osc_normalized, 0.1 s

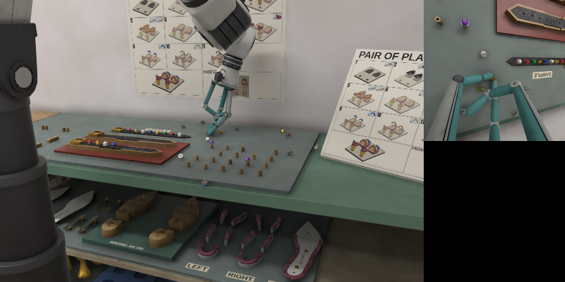R 629 -110 24, -20 31 -93, 50 85 18, 32, tips 0 -11 200, -38 -22 123, -10 7 200. Base. Camera -457 -575 361, 88 37 -30, 38 -93 -3

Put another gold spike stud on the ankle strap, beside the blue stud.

[-0.011, -0.029, 0.018, -0.197, -0.018, -0.067, 0.81, 0.000, 0.000, 0.000, 0.000, 0.000, 0.000, 0.000, 0.000, 0.000, 0.000, 0.000, 0.000]
